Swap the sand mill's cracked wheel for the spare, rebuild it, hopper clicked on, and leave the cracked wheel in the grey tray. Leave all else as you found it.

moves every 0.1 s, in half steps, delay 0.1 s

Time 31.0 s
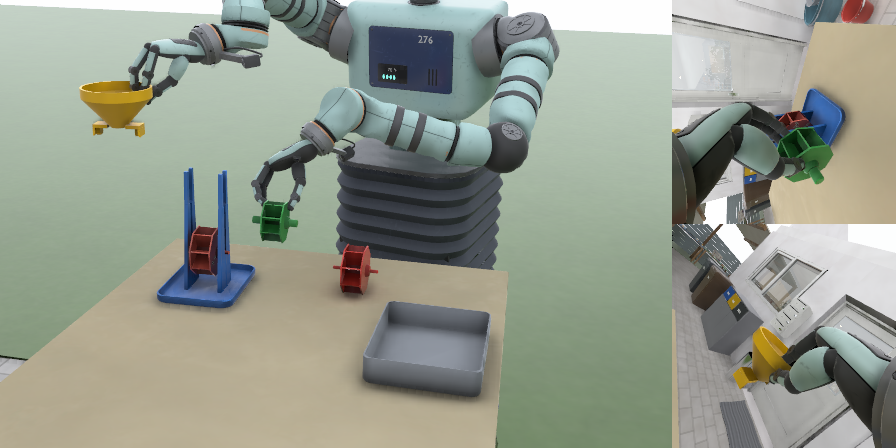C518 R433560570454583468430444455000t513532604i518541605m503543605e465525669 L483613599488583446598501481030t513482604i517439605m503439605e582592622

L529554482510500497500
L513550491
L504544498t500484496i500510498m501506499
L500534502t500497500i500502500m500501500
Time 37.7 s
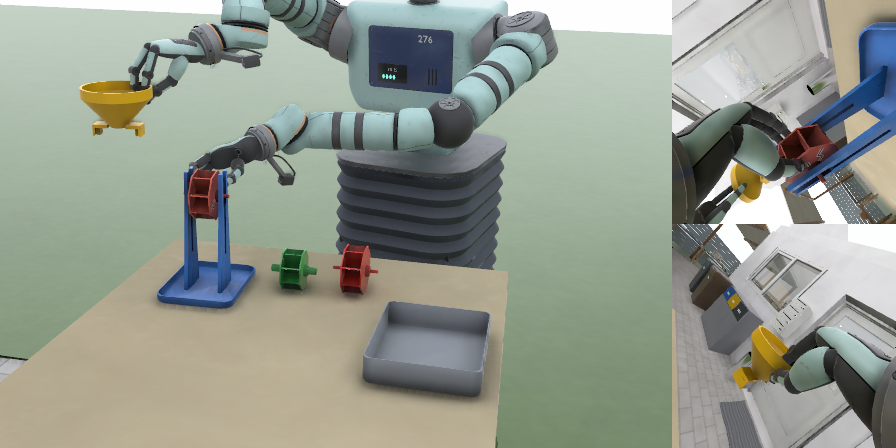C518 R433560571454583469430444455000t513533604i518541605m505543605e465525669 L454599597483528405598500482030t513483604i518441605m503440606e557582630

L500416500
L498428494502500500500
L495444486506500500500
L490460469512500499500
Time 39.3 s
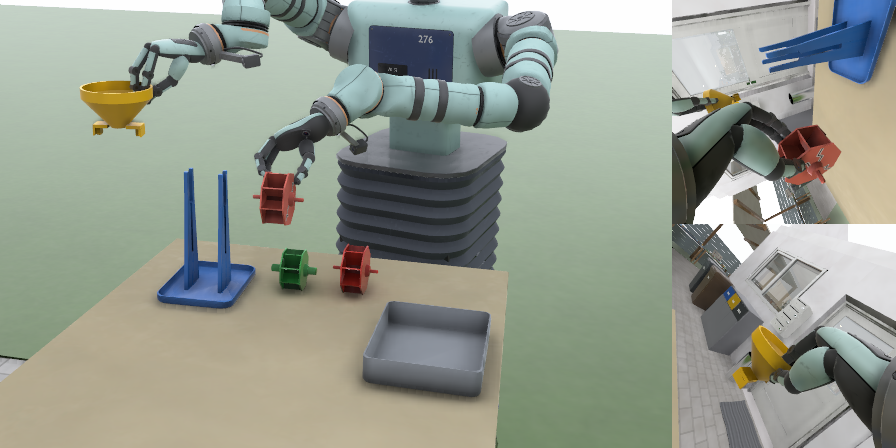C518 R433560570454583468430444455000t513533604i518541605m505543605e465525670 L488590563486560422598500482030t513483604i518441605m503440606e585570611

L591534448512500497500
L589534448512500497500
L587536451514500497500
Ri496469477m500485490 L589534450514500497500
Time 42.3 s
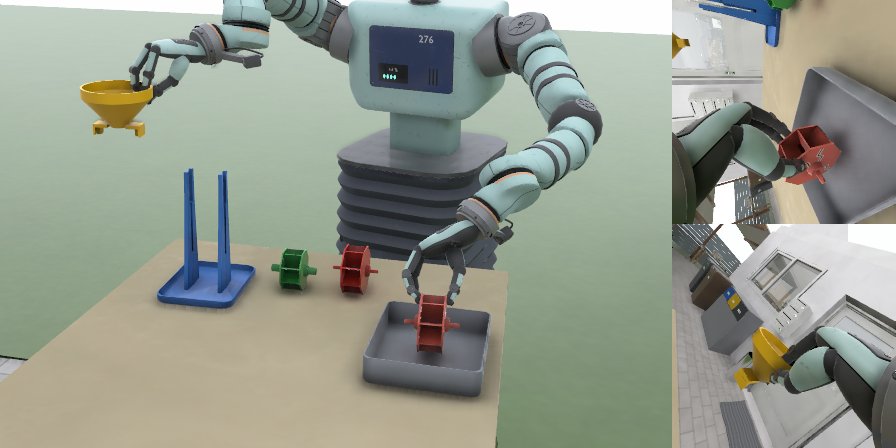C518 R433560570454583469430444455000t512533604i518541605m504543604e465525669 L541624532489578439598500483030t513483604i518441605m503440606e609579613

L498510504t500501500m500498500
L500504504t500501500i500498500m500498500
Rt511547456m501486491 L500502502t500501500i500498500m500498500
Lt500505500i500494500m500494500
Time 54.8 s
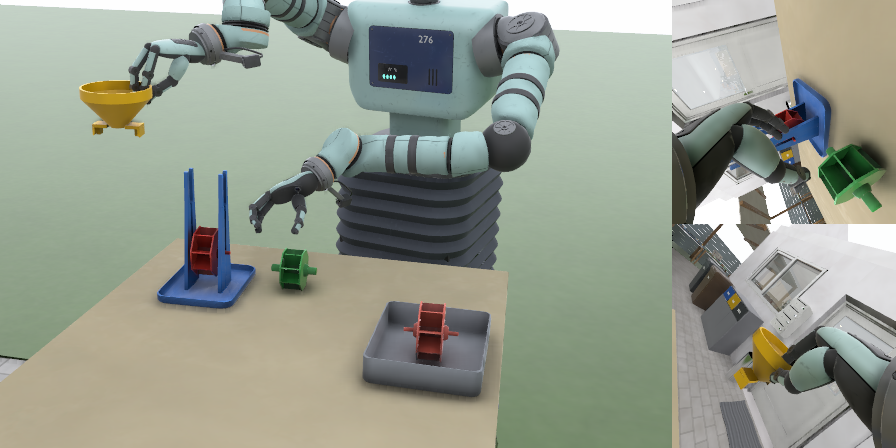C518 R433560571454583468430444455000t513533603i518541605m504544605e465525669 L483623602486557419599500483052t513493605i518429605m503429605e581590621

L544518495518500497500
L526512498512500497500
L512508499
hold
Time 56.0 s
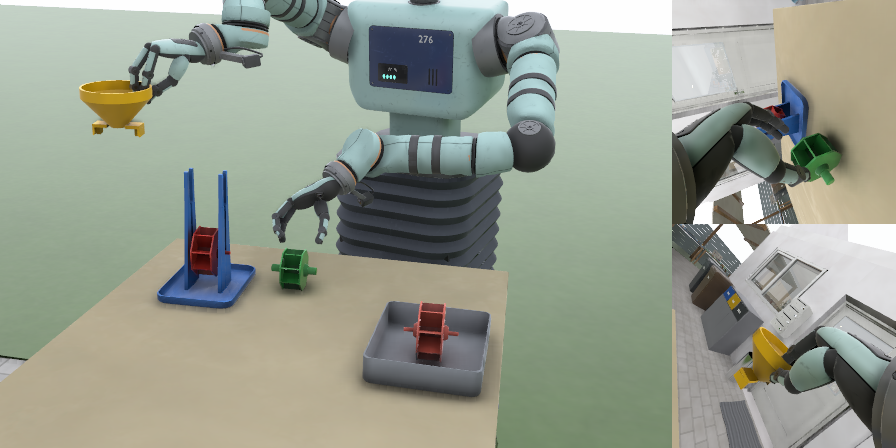C518 R433560570454583469430444455000t513533603i518541605m504544605e465525669 L491626601488567427599500483052t513493605i518429605m503429605e591589618

L497518484
L497522480
L499520482500502500500
L499516488t500497500i500502500m500503500
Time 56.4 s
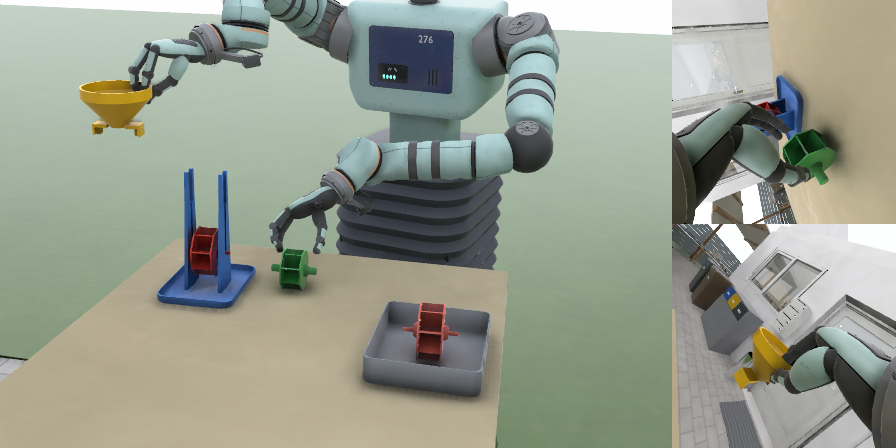C518 R433560570454583469430444455000t513533603i518541605m504544605e465525669 L490630598488567427599500483052t513493605i518429605m503429605e591590619

L500510492t500492500i500508500m500508500
Lt500488500i500511500m500512500
Lt500489500i500512500m500512500
Lt500491500i500506500m500505500
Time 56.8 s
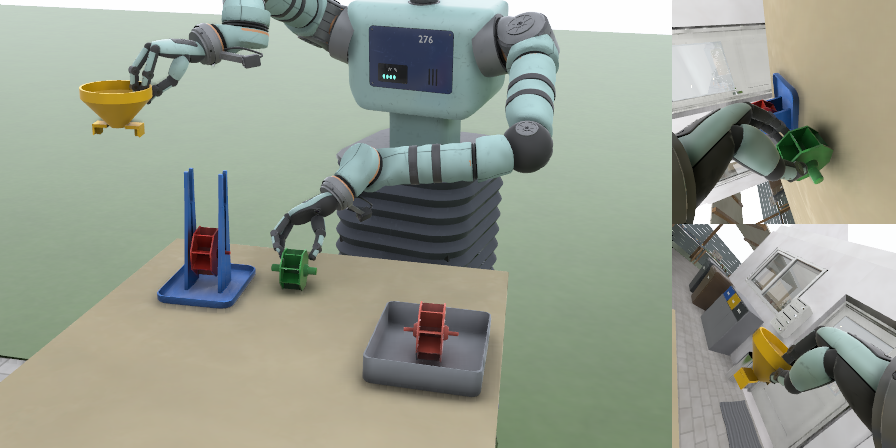C518 R433560570454583469430444455000t513533603i518541605m504544605e465525669 L490632596487567427598500482035t513485605i518437606m503438605e590590619

Lt500500499i500501500m500501500
Lt501489497i500506498m500503498
Lt502479494i500513496m501507497
Lt502473492i499517495m501509497
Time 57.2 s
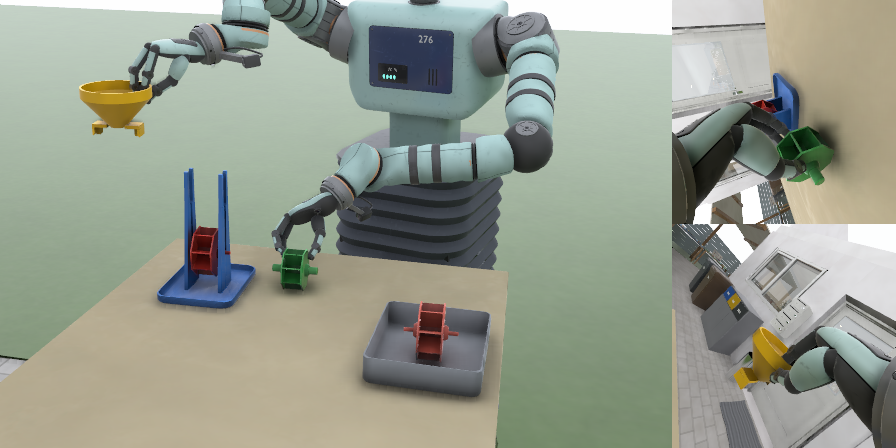C518 R433560570454583469430444455000t513533603i518541605m504544605e465525669 L490632596487567427598500482032t513484604i518440605m503439605e590590619

L500500502i499517495
L500490502t502474492i499518495m500510497
L498474500
L496448500498500502500e497460480
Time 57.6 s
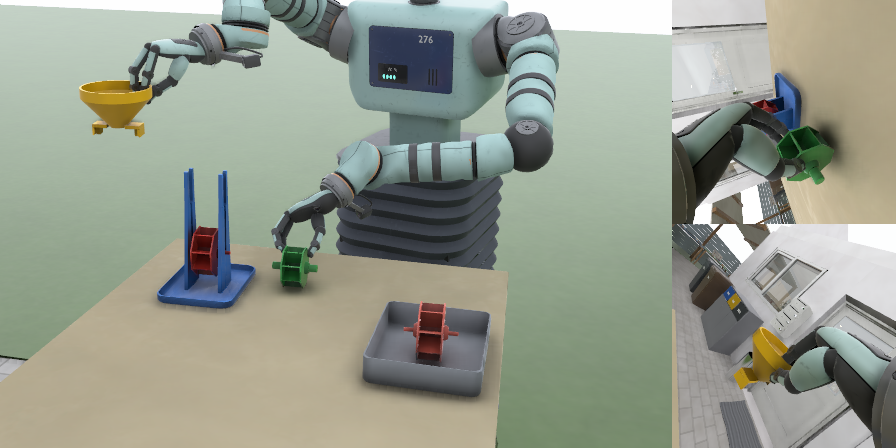C518 R433560570454583469430444455000t513533603i518541605m504544605e465525669 L490630596487567427598500482030t513483604i518440605m504440605e590589618

L492426500492500502500e493452478
L484414499486500503500e483452481
L476408499482500503500e475452483
L472406500480500503500e469452486
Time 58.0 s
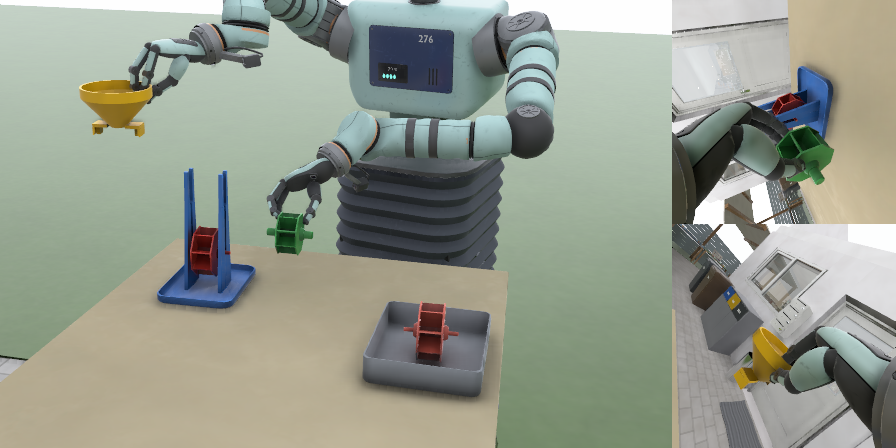C518 R433560570454583469430444455000t513533603i518541605m504544605e465525669 L487613595486561422598500482030t513483604i518440605m503440605e589582615

L472408500478500503500e467452488
L472408500478500503500e467450490
L470408498478500503500e466450494
L462418498476500505500e458452501
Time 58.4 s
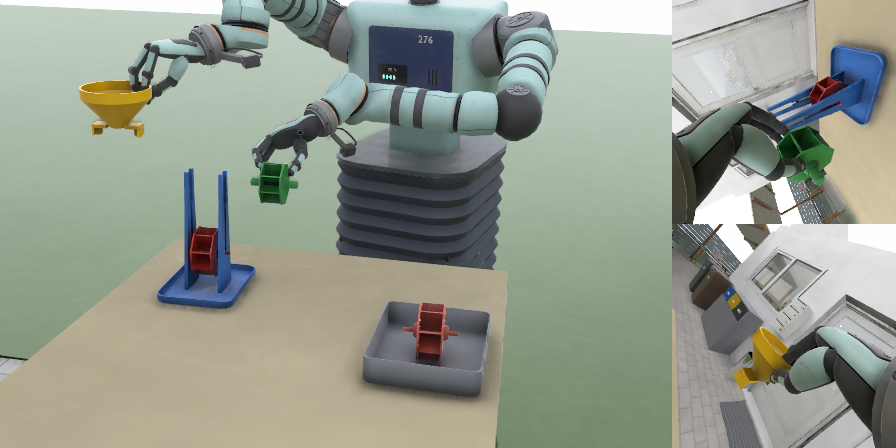C518 R433560570454583469430444455000t513533603i518541605m504544605e465525669 L481592594485548414598500482030t513483604i518440605m503440605e583574613

L450432503476500505500
L436456504476498503500
L426480506478500503500
L424504509480500503500
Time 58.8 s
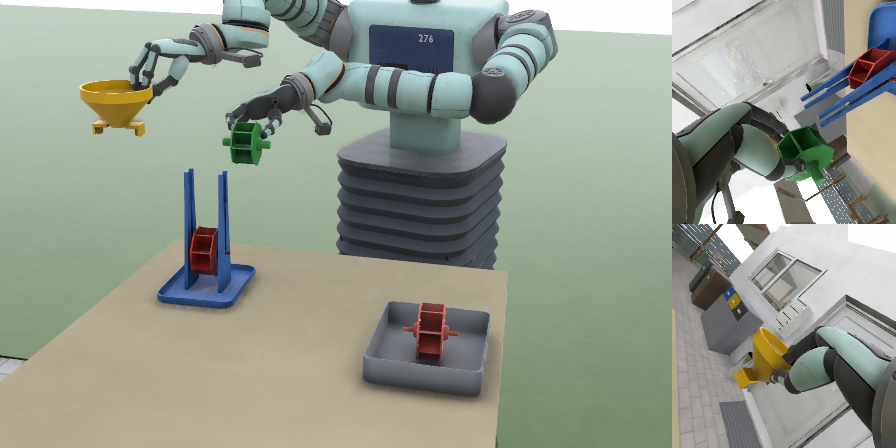C518 R433560571454583469430444455000t513533603i518541605m504544605e465525669 L468578594484532407599500483030t513483604i518440605m503440605e572567615

L428520508484500503500
L448520507488502503500
L470516508492502502500
L490510505
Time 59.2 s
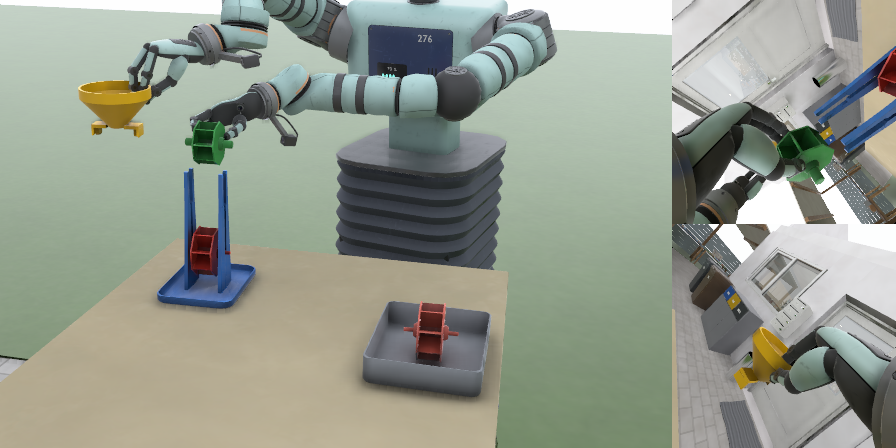C518 R433560571454583468430444455000t513533603i518541605m504544605e465525669 L455581595483522404599500483030t513483604i518440605m503440605e558568623

hold
hold
L502502500
hold
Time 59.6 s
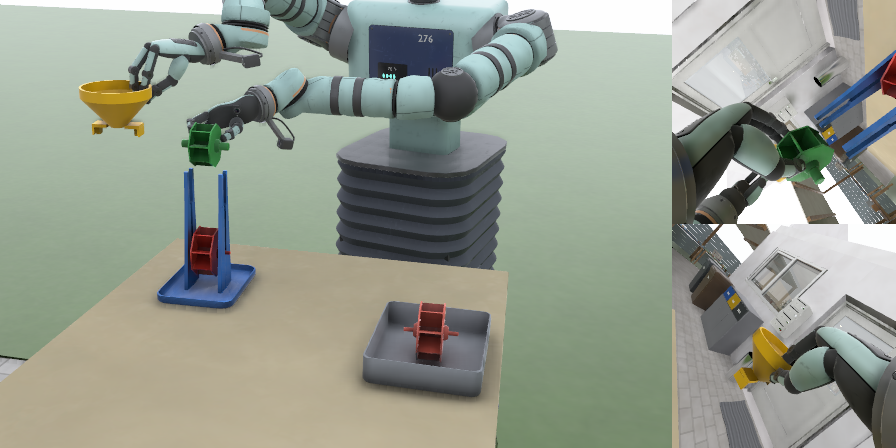C518 R433560571454583468430444455000t513533603i518541605m504544605e465525669 L454581596483521404598500482030t513483604i518440605m503440605e557569624

L502504502
L502514500
L502528500
L502536500500502498500e498498500
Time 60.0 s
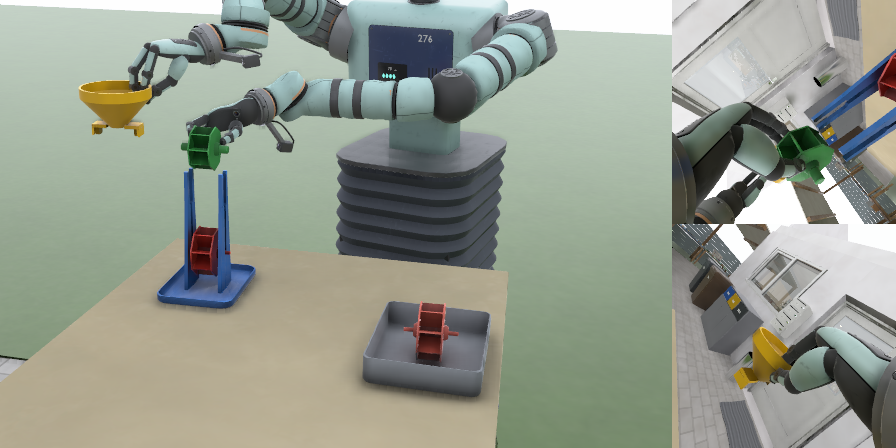C518 R433560571454583468430444455000t513533603i518541605m504544605e465525669 L454583596483521404598500482030t513483604i518440605m503440605e557569625

L502540500e498500500
L502538500e496504502
L502536502
L502536502
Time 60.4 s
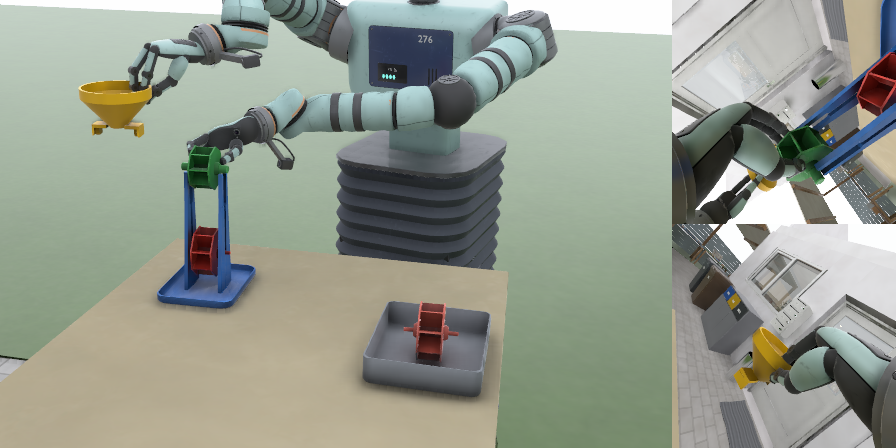C518 R433560571454583469430444455000t513533603i518541605m504544605e465525669 L454592595482521404598499482030t513483604i518440605m503440605e557572625

L502540502
L502548502
L502552502t501480495i500513497m500507498
L502540500t500493499i500505499m500503499
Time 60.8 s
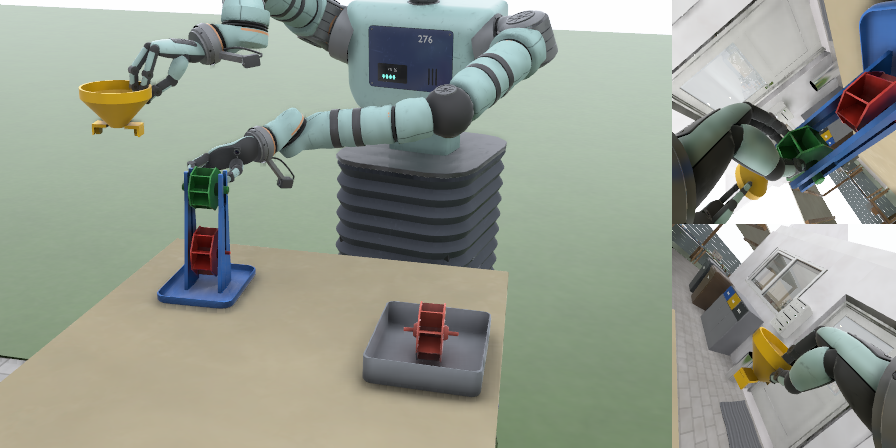C518 R433560571454583468430444455000t513533603i518541605m504544605e465525669 L454601595482521404598499482030t513483604i518440605m503440605e556577628

L502524500t500501500i500499500m500499500
L502512502t500501500m500499500
Lt500501500i500498500m500498500
Lt500502500i500498500m500498500
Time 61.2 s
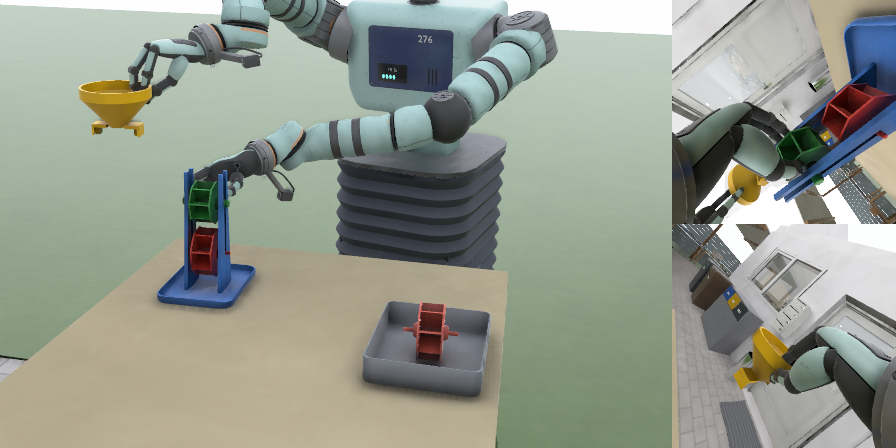C518 R433560571454583468430444455000t513533603i518541605m504544605e465525669 L454606595482521404598499482034t513485604i518439605m503438605e556580630

Lt500505500i500494500m500494500
Lt500509500i500491500m500491500
Lt500507500
Lt500504500
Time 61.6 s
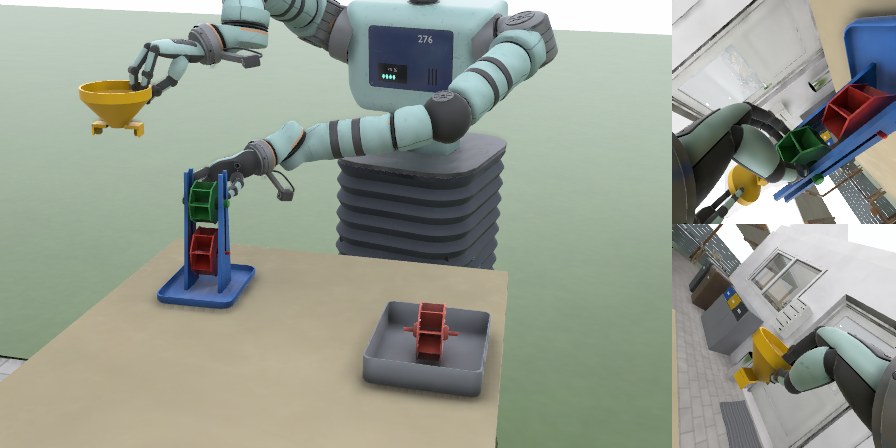C518 R433560571454583468430444455000t513533603i518541605m504544605e465525669 L454606595482521404598499482047t513491605i518431605m503431605e556580630

Lt500501500
hold
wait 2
L507500514
R504502506 L510500529504498500500
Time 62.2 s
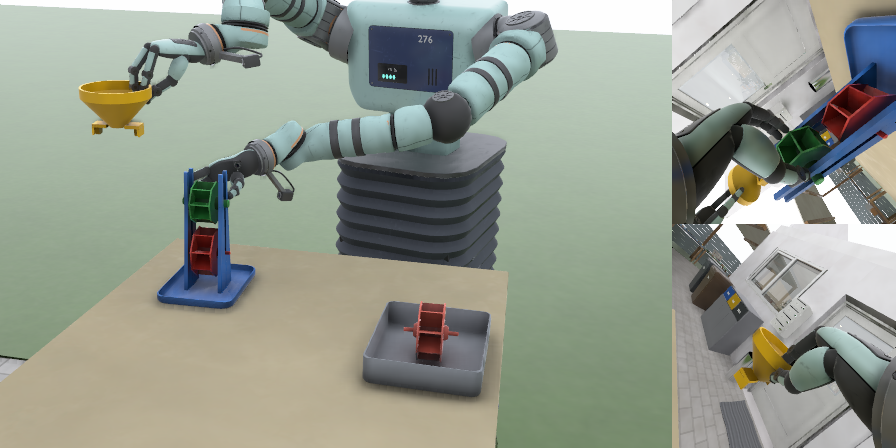C518 R433560571454583468430444455000t513533603i518541605m504544605e465525669 L454605596482521404598499482052t513494605i518429605m503429605e556580630

R515506513 L511500549506498500500e506498496
R525512522 L514500565508500500500
R544522537500498500500 L513500555506500500500
R563534550 L508498538504498500500
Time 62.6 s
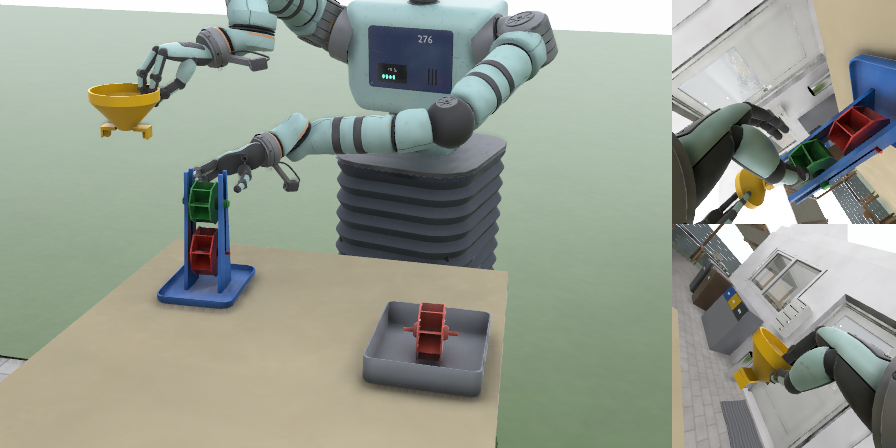C518 R437562574454583468431444455000t513533603i518541605m504544605e465523671 L456605607483526405598500482052t513494605i518429605m503429605e557582629

R576540560500498500500 L505500518
R578542561e507470512 L502502506
R576542560
R570540556
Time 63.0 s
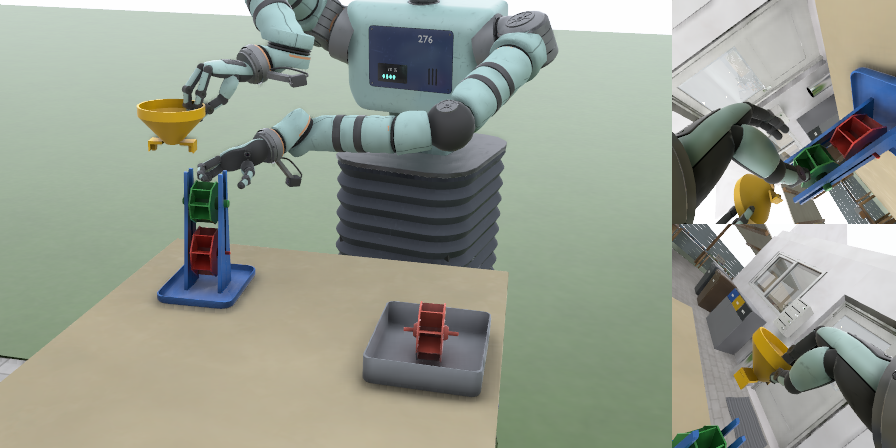C518 R452570586455583467431444454000t513533603i518541605m504544605e465516674 L457605610484527405599500483052t513494605i518429605m503429605e558584630

R553530541500500500500
R536520526
R519510513t510546458i496471480m501487492
Rt508543466i496475485m501489495
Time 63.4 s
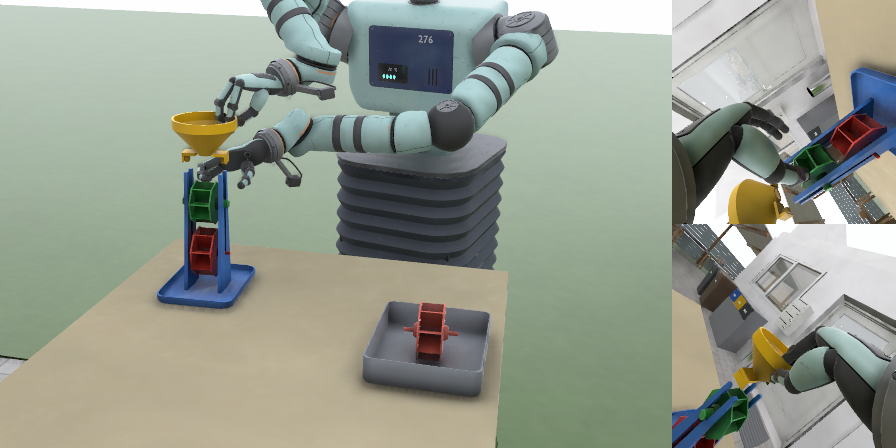C518 R462576593455583466432444454000t513533603i518541605m504544605e468513673 L457605610484527405599500483052t513494605i518429605m503429605e558584630

Rt506539472i497479488m500492496
hold
Rm502493497
R502504502500504500500
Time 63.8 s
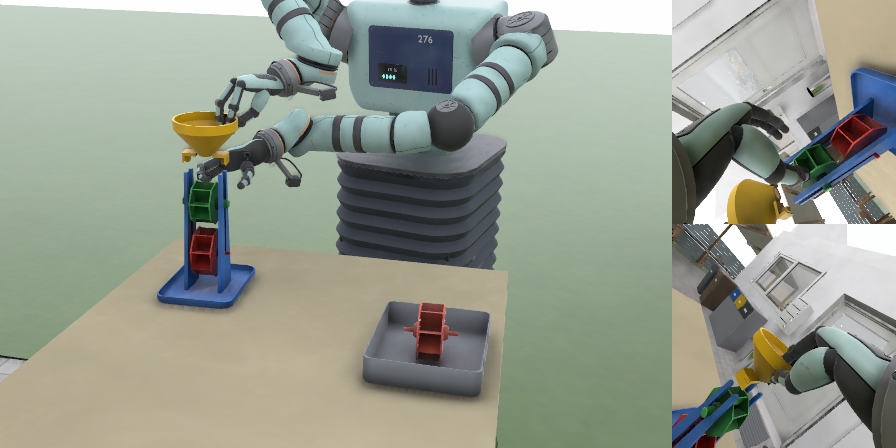C518 R462576593455583467431444454000t512533603i518542605m502545605e469513673 L457605610484527405599500483052t513494605i518429605m503429605e558584630

R502508502498508500500m502491495
R504514502496510500500
R504518500496510498500m502489495
R502520500498508498500
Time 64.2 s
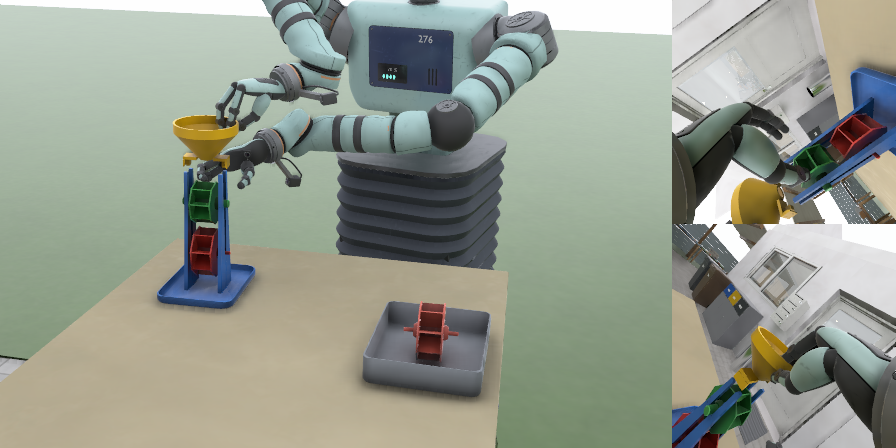C518 R462578593453582468428444459000t512534603i518542605m502546605e471515672 L457605610484527405599500483052t513494605i518429605m503429605e558584630

R500520502m501488494
R500520504m500485492
R500518504t509539470i496477487m500484491
R500514502t510542465i496473484m502483491
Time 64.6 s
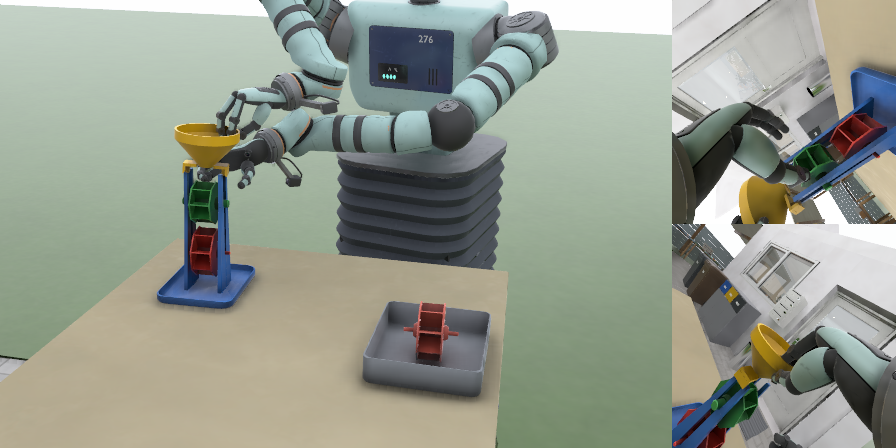C518 R463582593453582468427443461000t511533603i518542605m503547606e472517670 L457605610484527405599500483052t513494605i518429605m503429605e558584630

R498510500502500500500t512545459i495470480m502482489 L500502500
Rt512546456i495469478m502481488
R498508500m502481489
hold
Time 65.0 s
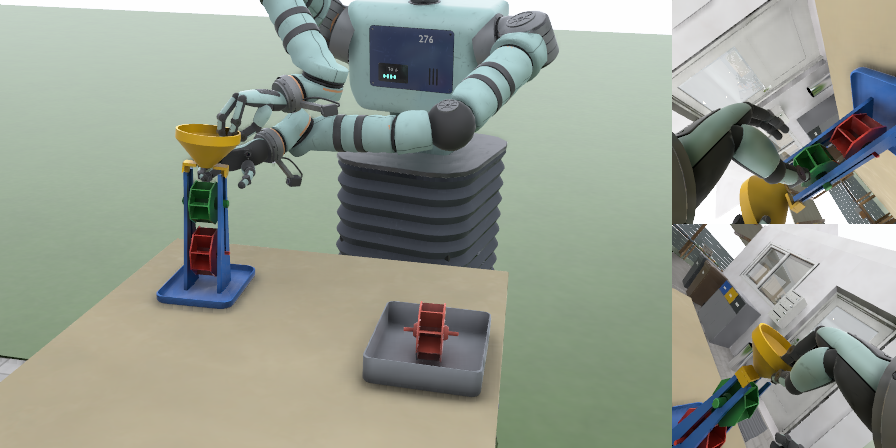C518 R463582593452582468428443461000t511533603i518541605m503546606e472518669 L457605610484527405599500483052t513494605i518429605m503429605e558584630

R498500502
R500492500
R500490500502504496500
R500490502504510492500t511545459i495471480m501482489
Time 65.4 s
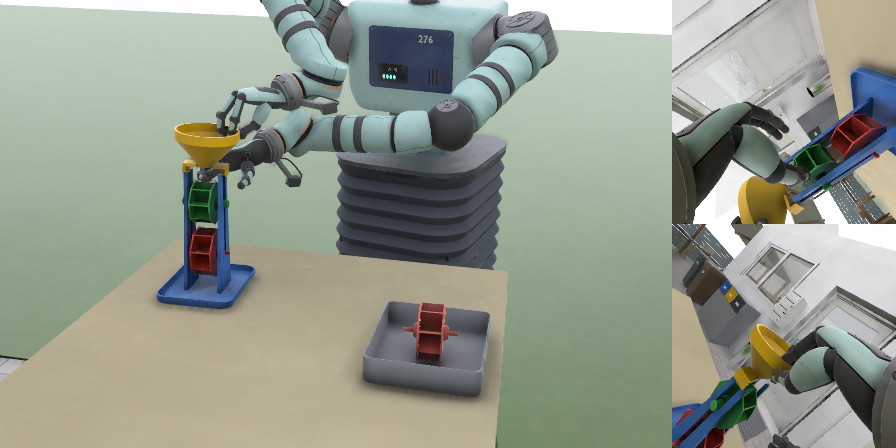C518 R462581593452582469428443461000t511533603i518541605m504546606e472517670 L457605610484527405599500483052t513494605i518429605m503429605e558584630

R500492500505514490500t510542466i496475485m501484491
R500494498505516488500t508538473i497479489m501487493
R500496498503514490500
R500498500502510494500t509538473i497477488m502488494
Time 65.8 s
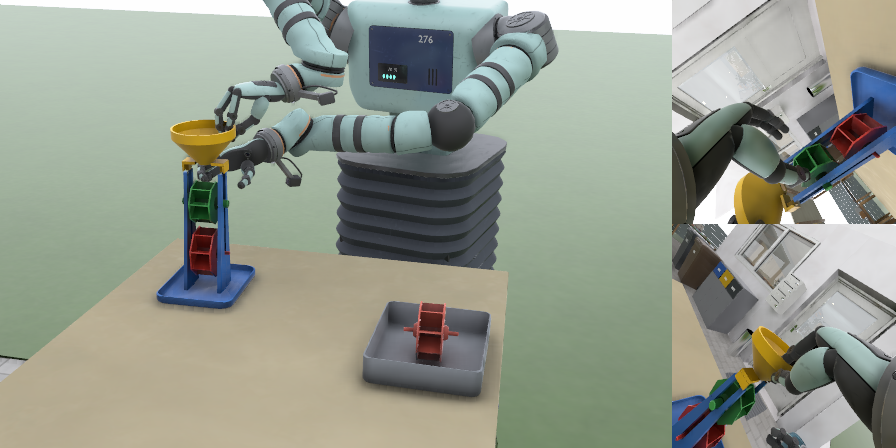C518 R462579593456587477419451467000t511533603i518542606m501545605e473517669 L457605610484527405599500483052t513494605i518429605m503429605e558584630

R500498502502504498500i497476487m503491496
R500500502m502490495
Ri497477487m501487493
hold
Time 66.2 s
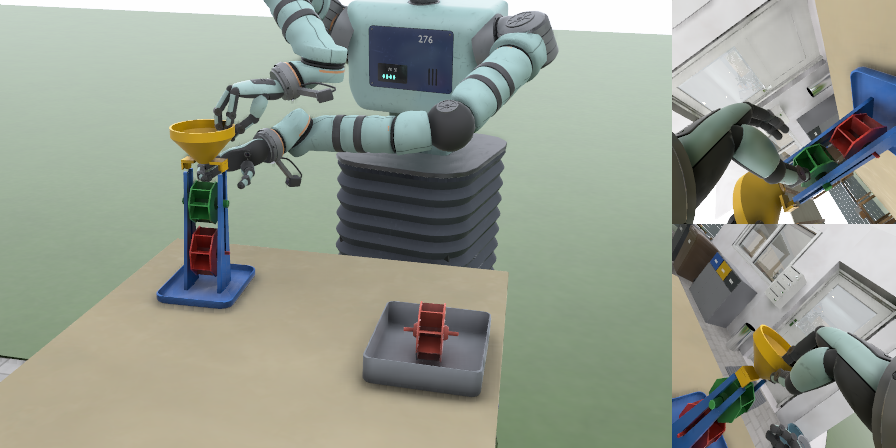C518 R462579593457588479418453469000t512533603i518542605m502545605e473518669 L457605610484527405599500483052t513494605i518429605m503429605e558584630

Rm503490494
Rm503492495
Rm502490495
R500500500t507538473m500487493
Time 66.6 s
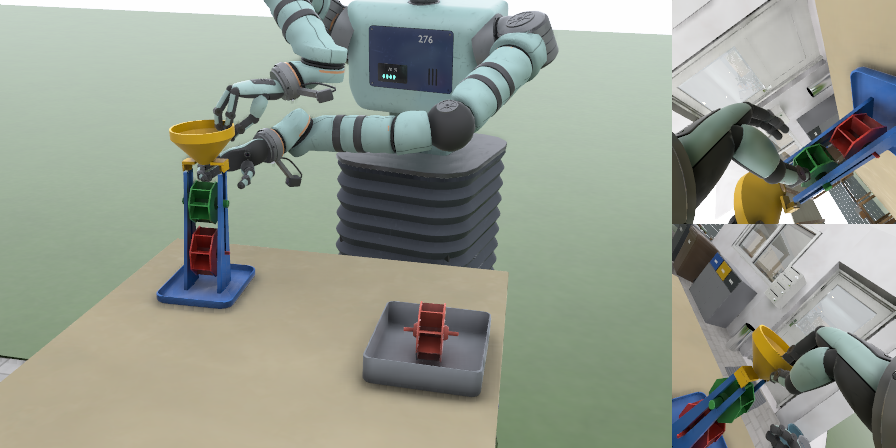C518 R462579593457588479418452469000t512533603i518542606m503546605e473518669 L457605610484527405599500483052t513494605i518429605m503429605e558584630

hold
hold
Rm498485491
hold
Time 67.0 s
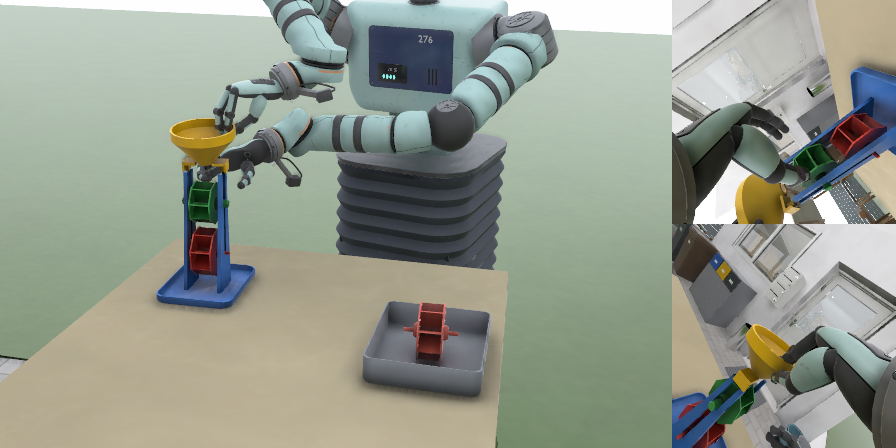C518 R462579593457588479418452469000t511534603i518542605m508545605e473518669 L457605610484527405599500483052t513494605i518429605m503429605e558584630

R502502504498502502500
R502502504494504502500t510538473i497478488m500487493
R504502504492506502500
R506502506488510505500
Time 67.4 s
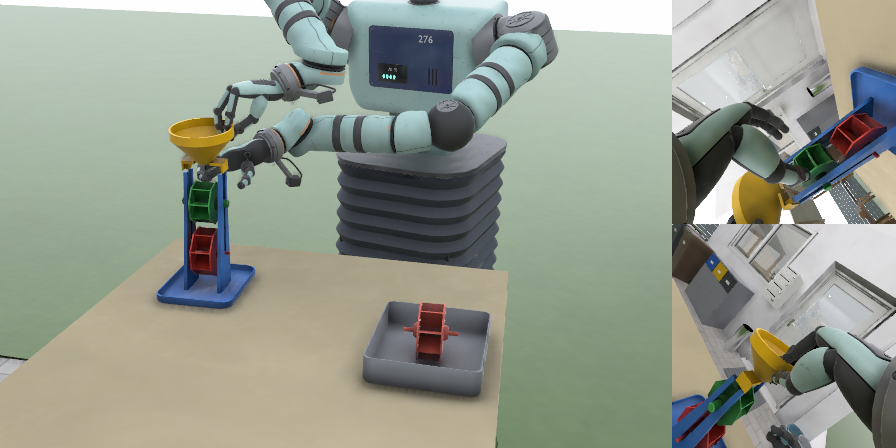C518 R462579593456587477418451472000t510533603i518542605m503545605e474518669 L457605610484527405599500483052t513494605i518429605m503429605e558584630

R506502506486510505500
R504502504490508505500
R502500504494504504500
hold
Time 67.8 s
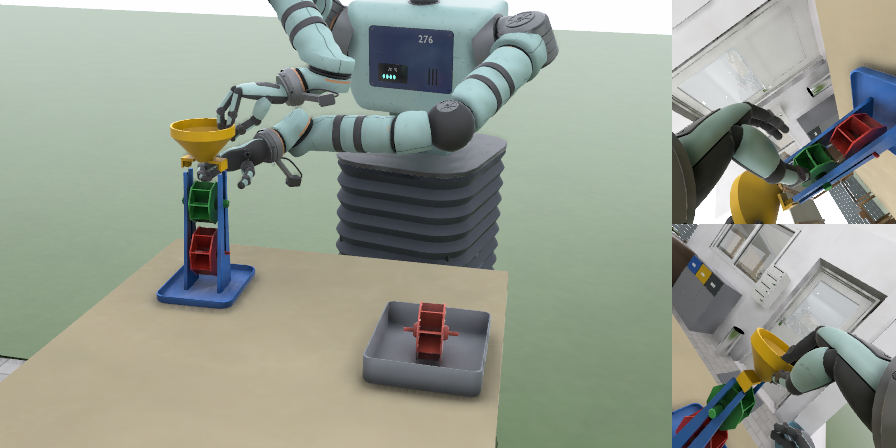C518 R462579593451583474418446481000t510533603i518542605m503545605e476519668 L457605610484527405599500483052t513494605i518429605m503429605e558584630

Rt511538473i497477487
R502502502
hold
hold
